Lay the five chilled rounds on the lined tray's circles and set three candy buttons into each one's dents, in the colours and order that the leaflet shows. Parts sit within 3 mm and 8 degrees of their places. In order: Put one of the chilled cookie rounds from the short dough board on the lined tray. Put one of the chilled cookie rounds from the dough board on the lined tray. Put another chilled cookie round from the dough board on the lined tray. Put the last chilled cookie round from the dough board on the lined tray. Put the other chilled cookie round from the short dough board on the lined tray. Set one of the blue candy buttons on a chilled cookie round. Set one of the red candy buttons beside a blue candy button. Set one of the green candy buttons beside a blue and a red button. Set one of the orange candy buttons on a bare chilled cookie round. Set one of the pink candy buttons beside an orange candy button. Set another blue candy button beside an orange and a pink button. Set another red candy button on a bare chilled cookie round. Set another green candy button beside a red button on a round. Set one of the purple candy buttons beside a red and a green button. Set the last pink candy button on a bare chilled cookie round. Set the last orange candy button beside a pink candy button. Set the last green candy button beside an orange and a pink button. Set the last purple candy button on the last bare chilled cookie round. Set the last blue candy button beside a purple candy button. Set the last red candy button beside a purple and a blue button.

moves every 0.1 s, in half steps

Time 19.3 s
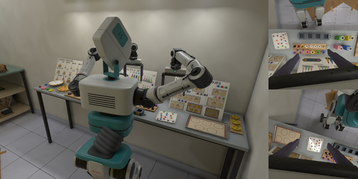C522 R564611501500600500405500531128e575558428 L497611572500600500405500531128e424556559

hold
R500496500 L500496500
R500486500e500486500 L500486500e500486500
R500470500e500470500 L500470500e500470500
R500458500e500460500 L500458500e500460500
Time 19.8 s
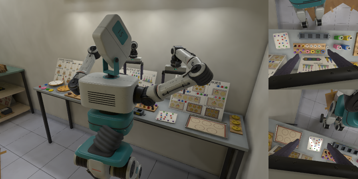C522 R564607501500600500405500531128e574555428 L497608572500600500405500531128e424553559

R500450500e498456501 L500450500e501456497
R500450500e498456501 L500450500e501456497
R500458500e498458501 L500458500e500458500
R500462500e500460500 L500462500e500460500
R500462500e500460500 L500462500e500460500
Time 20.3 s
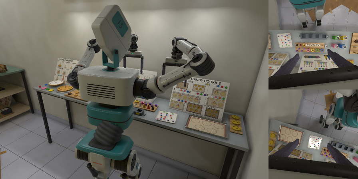C522 R564594501500600500405500531128e574543428 L497594572500600500405500531128e424541559

R500460500e500460500 L500460500e500460500
R500462500e500460500 L500462500e500460500
R500460500e500460500 L500460500e500460500
R500460500e500460500 L500460500e500460500
R500462500e502462499 L500464500e499462503
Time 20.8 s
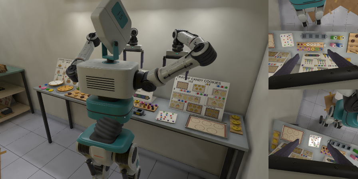C522 R564583501500600500405500531128e574532428 L497583572500600500405500531128e424530559

R500474500e504466499 L500474500e498464505
R500488500e504480499 L500486500e497478503
hold
hold
hold
hold
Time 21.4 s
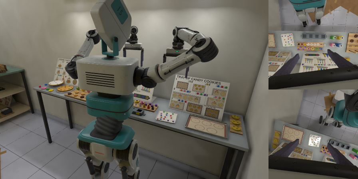C522 R564580501500600500405500531128e575527428 L497581572500600500405500531128e424525560

hold
B500500503
B500500508
B501500516
B501500523
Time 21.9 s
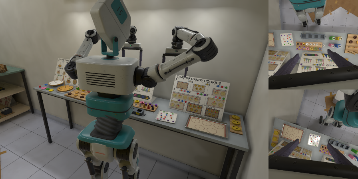C522 R563580503500600500404500529128e576527431 L494581573500600500404500528128e422525559

R499500503 B501500530
L498500501 B501500536
B502500543
B502500549
B502500555
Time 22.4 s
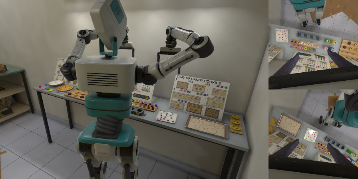C522 R556580522500600500401500513128e580527449 L477581579500600500401500512128e409525553

B502500560
B503500565
L498500501 B503500569
R499500503 B503500572
B503501576
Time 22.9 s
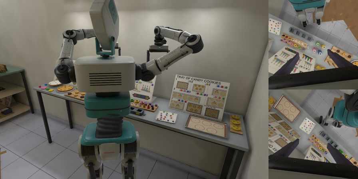C522 R542580544500600500401500489128e581527482 L451581581500600500401500489128e389525539

B503501579
B503500581
B503500582
B503500583
B503500583
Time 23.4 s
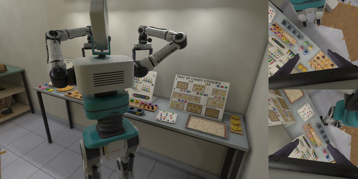C522 R512580569500600500410500457128e572527520 L414581574500600500410500456128e371525516

B503500582
B503500581
B503500580
B504501578
B503501575
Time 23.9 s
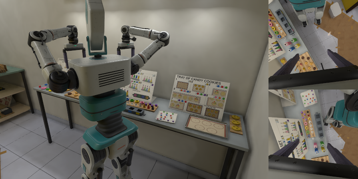C522 R479580582500600500427500431128e551527554 L384581557500600500428500431128e361525489

B503500572
B503500568
B502500563
B502500558
B502500553
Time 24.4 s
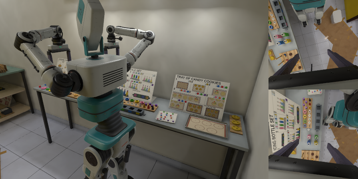C522 R454580585500600500444500417128e527527576 L367581539500600500445500416128e360525465

B502500547
L501500502 B502500541
R502500499 B501500534
B501500527
B501500521
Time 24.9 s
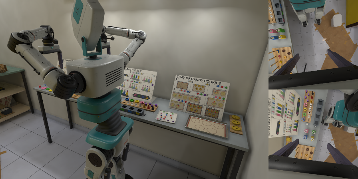C522 R436580584500600500458500409128e511527585 L357581525500600500459500409128e362525452

B501500514
R501500502 L501502502 B500500507
hold
hold
hold
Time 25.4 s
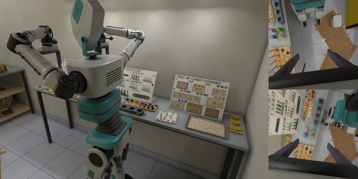C522 R434580584500600500460500408128e508527587 L357581524500600500460500408128e362525449

hold
hold
R501502504500502500500
R503504509501506502500
R504508518499510503500
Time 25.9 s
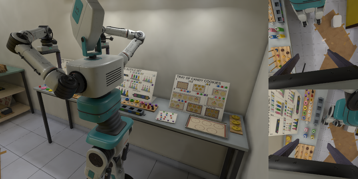C522 R434581585500600500458500409128e508528587 L356581523500600500460500408128e362525449

R507512525499514503500
R509516535500518504500
R511522541500520504500
R514528542500524504500e521536509
R515534546498526505500e519544512
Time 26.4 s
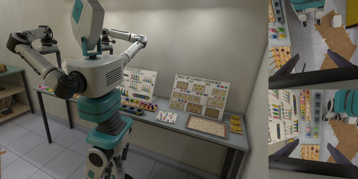C522 R437587595495600499440496420128e513535589 L357581523500600500460500408128e362525449

R513542546497526503500e518546513
R513548546498526501500e514548514
R512554543498526501500e511548513
R508558540498526501500e507550514
R505560537497524499500e503554518
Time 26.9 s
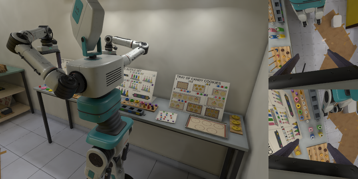C522 R440600606492600497424492435128e517549592 L357581523500600500460500408128e362525449

R503560531499520496500e497554520
R499560526499518496500e492544518
R496558523500516496500e489538517
R494556519502512495500e487540518
R491550516502510495500e485534516
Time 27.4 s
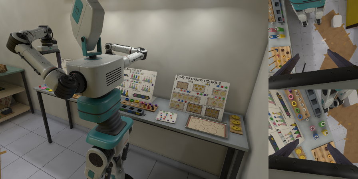C522 R440617614495600497414494450128e515561598 L357581524500600500460500408128e362525449

R492544514502510495500e484526514
R492536512502508495500e486526514
R491530510505506496500e487520511
R494524507e490514508
R495516504503502497500e494512507
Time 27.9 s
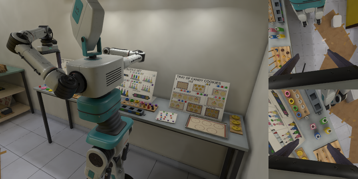C522 R438626616499600499411499455128e511568601 L356581524500600500460500408128e362525449

R498510505
R499506503
hold
hold
R497508514500506500460 L508508493
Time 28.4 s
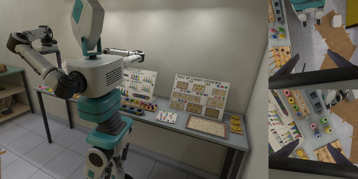C522 R437627617500600500411500455128e510568601 L357581523500600500460500408128e362525449

R494520530500510500460 L515520484
R488534549500512500460 L524534474
R484544566500514500500 L534544464
R483552581501514502500 L541552457
R484558589503516501460 L546558453
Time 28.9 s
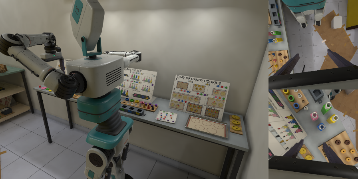C522 R434639634500600499405500467088e504569605 L365592514499600500460500408128e359526440

R489560592503516501478 L548560450e489504459
R493560595503514501500 L548560450e493504464
R502560596503514501500 L548558452e493506469
R509560593502516499500 L546558453e491508476
R520554578502516499500 L541554457e493508481
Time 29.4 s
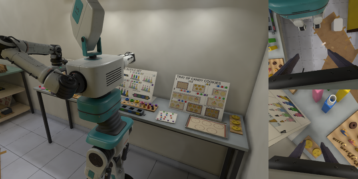C522 R434654657500600498402500480066e490573611 L377607502499600500461500408128e356527431

R529548560504514500500 L534550464e493508488
R527536537504510500500 L523536475
R520524518503506501500 L514524486
R509512507 L506512493
R503504503
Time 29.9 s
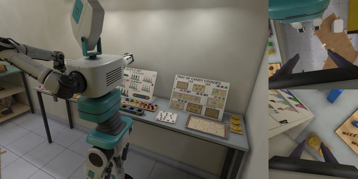C522 R439662666500600500401500488066e487575611 L383616496500600500460500408128e355529429

hold
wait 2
R499512503
R497524503
R494528502
R494526502
